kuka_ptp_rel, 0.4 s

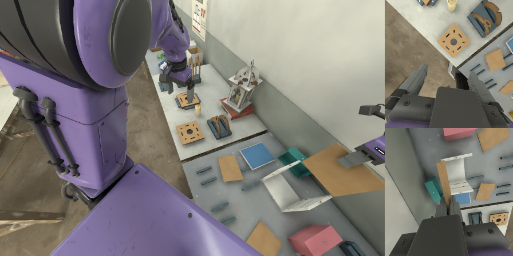R joints 135 55 56 104 80 108 -47, 485 -268 319, 1 0 -100, -81 59 0, 10. L joints 166 -16 -22 112 43 -73 -10, 440 321 327, 1 0 -100, 0 -100 0, 94. Torso joints 743. Base. Camera 111 40 689, 48 32 -81, 55 -83 0

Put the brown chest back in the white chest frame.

R: PTP_REL {A1 -0.29, A2 0.13, A3 -0.10, A4 0.14, A5 -0.06, A6 -0.43, A7 0.21}
R: GRIP(0.1)
L: PTP_REL {A1 -0.05, A2 -0.01, A3 0.02, A4 -0.06, A5 0.01, A6 -0.03, A7 0.05}
